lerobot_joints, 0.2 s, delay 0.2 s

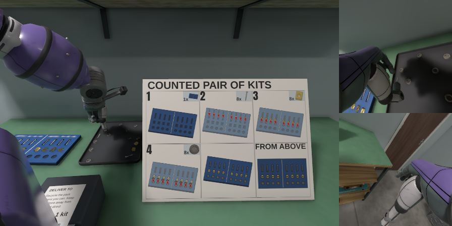R joints -52 63 134 130 106 -79 19, 332 -398 239, 17 0 -98, 98 0 17, 96, tips 15 -12 123, 21 106 124, 4 106 125, -13 107 122. L joints 36 130 -37 106 81 -46 100, 382 611 51, 0 -1 -100, -19 -98 1, 13, tips 18 -27 106, 18 -67 108, 7 -43 74, -10 -40 66. Torso joints 257. Base. Head 45 27. Camera 194 65 369, 63 63 -45, 71 -71 0
{"right_j1.pos": -52.3, "right_j2.pos": 62.6, "right_j3.pos": 133.9, "right_j4.pos": 130.2, "right_j5.pos": 105.9, "right_j6.pos": -78.5, "right_j7.pos": 18.8, "right_grip.pos": 100, "right_thumb_x.pos": 15.0, "right_thumb_y.pos": -12.1, "right_thumb_z.pos": 123.1, "right_index_x.pos": 21.1, "right_index_y.pos": 105.7, "right_index_z.pos": 124.2, "right_middle_x.pos": 4.0, "right_middle_y.pos": 106.4, "right_middle_z.pos": 125.3, "right_ring_x.pos": -12.5, "right_ring_y.pos": 106.8, "right_ring_z.pos": 121.6, "left_j1.pos": 35.6, "left_j2.pos": 130.5, "left_j3.pos": -36.8, "left_j4.pos": 105.8, "left_j5.pos": 81.1, "left_j6.pos": -46.3, "left_j7.pos": 99.6, "left_grip.pos": 13, "left_thumb_x.pos": 17.8, "left_thumb_y.pos": -27.2, "left_thumb_z.pos": 106.3, "left_index_x.pos": 17.5, "left_index_y.pos": -66.8, "left_index_z.pos": 108.2, "left_middle_x.pos": 6.6, "left_middle_y.pos": -43.3, "left_middle_z.pos": 74.2, "left_ring_x.pos": -9.8, "left_ring_y.pos": -40.1, "left_ring_z.pos": 65.8, "t1.pos": 257.3, "forward.pos": 0.0, "left.pos": 0.0, "turn_left.pos": 0.0, "pan.pos": 45.1, "tilt.pos": 26.5}

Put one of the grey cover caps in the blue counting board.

{"right_j1.pos": -52.3, "right_j2.pos": 62.7, "right_j3.pos": 134.0, "right_j4.pos": 130.2, "right_j5.pos": 105.9, "right_j6.pos": -78.6, "right_j7.pos": 18.9, "right_grip.pos": 100, "right_thumb_x.pos": 14.9, "right_thumb_y.pos": -12.0, "right_thumb_z.pos": 123.1, "right_index_x.pos": 21.1, "right_index_y.pos": 105.6, "right_index_z.pos": 124.3, "right_middle_x.pos": 3.9, "right_middle_y.pos": 106.3, "right_middle_z.pos": 125.3, "right_ring_x.pos": -12.6, "right_ring_y.pos": 106.7, "right_ring_z.pos": 121.6, "left_j1.pos": 42.5, "left_j2.pos": 126.2, "left_j3.pos": -42.4, "left_j4.pos": 101.6, "left_j5.pos": 86.9, "left_j6.pos": -26.0, "left_j7.pos": 58.5, "left_grip.pos": 13, "left_thumb_x.pos": 17.7, "left_thumb_y.pos": -27.2, "left_thumb_z.pos": 106.3, "left_index_x.pos": 17.5, "left_index_y.pos": -66.8, "left_index_z.pos": 108.1, "left_middle_x.pos": 6.6, "left_middle_y.pos": -43.3, "left_middle_z.pos": 74.3, "left_ring_x.pos": -9.8, "left_ring_y.pos": -40.1, "left_ring_z.pos": 65.8, "t1.pos": 257.1, "forward.pos": 0.0, "left.pos": 0.0, "turn_left.pos": 0.0, "pan.pos": 45.1, "tilt.pos": 26.5}
